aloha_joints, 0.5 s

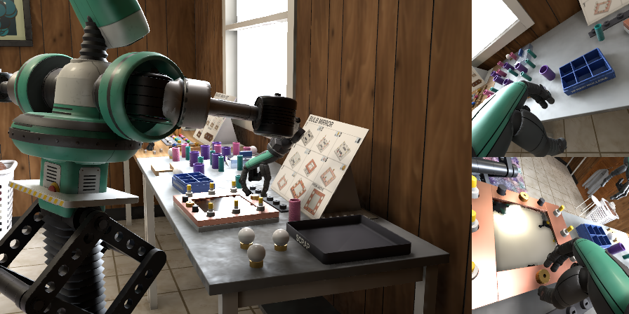R joints 87 33 -94 68 124 -73 -89, 529 -104 819, 0 2 -100, -41 91 1, 32, tips 15 23 125, 24 70 126, 6 70 125, -10 40 66, -22 39 60. L joints 96 99 -94 126 73 -50 23, 441 357 915, 1 0 -100, -98 17 -1, 61, tips 15 -9 125, 24 -85 125, 6 -84 125, -10 -41 66, -21 -39 60. Torso joints 225. Base. Camera -628 -1108 1222, 72 67 -19, 68 -73 -1
[1.684, 1.731, -1.642, 2.203, 1.275, -0.864, 0.399, 0.63, 0.015, -0.009, 0.125, 0.024, -0.085, 0.125, 0.006, -0.084, 0.125, -0.010, -0.041, 0.066, -0.021, -0.039, 0.060, 1.519, 0.580, -1.634, 1.180, 2.159, -1.268, -1.559, 0.33, 0.015, 0.023, 0.125, 0.024, 0.070, 0.126, 0.006, 0.070, 0.125, -0.010, 0.040, 0.066, -0.022, 0.039, 0.060, 0.225, 0.000, 0.000, 0.000]

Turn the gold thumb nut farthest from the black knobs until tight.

[1.683, 1.730, -1.643, 2.203, 1.274, -0.863, 0.401, 0.63, 0.015, -0.009, 0.125, 0.024, -0.085, 0.125, 0.006, -0.085, 0.126, -0.010, -0.041, 0.066, -0.021, -0.039, 0.060, 1.546, 0.155, -1.727, 0.651, 2.036, -1.831, -2.463, 0.33, 0.014, 0.023, 0.125, 0.024, 0.070, 0.126, 0.006, 0.070, 0.125, -0.010, 0.040, 0.065, -0.021, 0.039, 0.060, 0.225, 0.000, 0.000, 0.000]
